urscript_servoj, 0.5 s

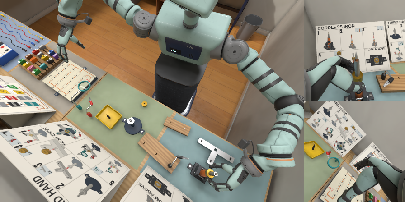R joints 92 126 -52 121 -104 85 -166, 443 -419 238, 0 0 -100, 98 -21 0, 81, tips 13 -10 103, 18 89 104, 3 90 105. L joints 59 75 -23 93 108 -64 62, 646 286 130, 7 -64 -76, -100 -10 0, 29, tips 13 -18 105, 20 -60 105, 6 -60 105. Torso joints 117. Base. Camera 719 95 694, -40 -20 -90, -42 91 -2
servoj([1.6127, 2.2059, -0.9050, 2.1129, -1.8208, 1.4881, -2.8984]) # right
rq_move(0) # right
set_thumb([0.013, -0.010, 0.103]) # right
set_index([0.018, 0.089, 0.104]) # right
set_middle([0.003, 0.090, 0.105]) # right
servoj([1.0350, 1.3115, -0.3962, 1.6173, 1.8810, -1.1225, 1.0769]) # left
rq_move(162) # left
set_thumb([0.013, -0.018, 0.105]) # left
set_index([0.020, -0.060, 0.105]) # left
set_middle([0.006, -0.060, 0.105]) # left
set_torso([0.117])
set_base([0.000, 0.000, 0.0000])

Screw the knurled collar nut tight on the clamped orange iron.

servoj([1.6121, 2.2040, -0.9039, 2.1124, -1.8224, 1.4894, -2.8976]) # right
servoj([1.1144, 1.2445, -0.4446, 1.5576, 1.8406, -1.1451, 1.0932]) # left
rq_move(163) # left
set_index([0.020, -0.059, 0.105]) # left
set_middle([0.006, -0.058, 0.105]) # left
set_base([0.000, 0.000, -0.0004])
